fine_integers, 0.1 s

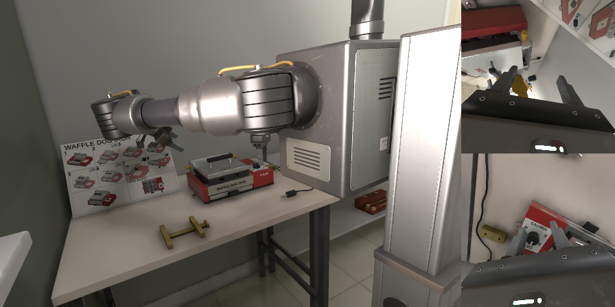R 536 -66 115, 1 0 -100, -60 80 -1, 48. L 716 236 225, 31 -72 -62, 87 -6 50, 80. Base. Camera -311 540 452, 85 -45 -27, -49 -87 -9
53573,-6623,11515,-9845,29767,-62,4784,71614,23581,22451,17990,13534,-2598,8020,0,0,0

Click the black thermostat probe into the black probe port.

48320,-7158,10165,-14052,27964,74,4784,71627,23576,22463,17993,13538,-2590,8020,2,0,4
